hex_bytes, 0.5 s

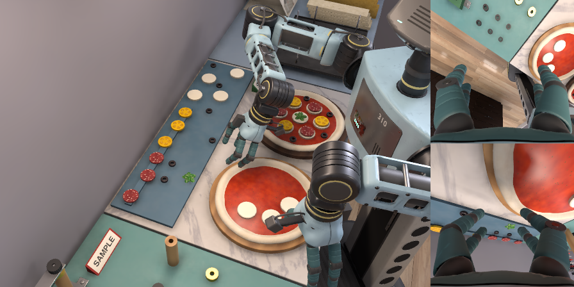R 66 889 794, -42 91 -5, 11 -1 -99, 57, tips 18 -36 131, 19 37 131, -19 36 131, -19 -36 131. L 178 697 389, 0 100 0, -22 0 98, 112, tips 19 66 131, 19 -66 131, -19 -66 131, -19 66 131. Base. Camera 964, 1 73 68, 100 -2 0

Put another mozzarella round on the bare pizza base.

65E2928CB8C48149D57D08008008008008008008008008008008008007FF8047FF800800800000800800800800800800800800800800800800800800800
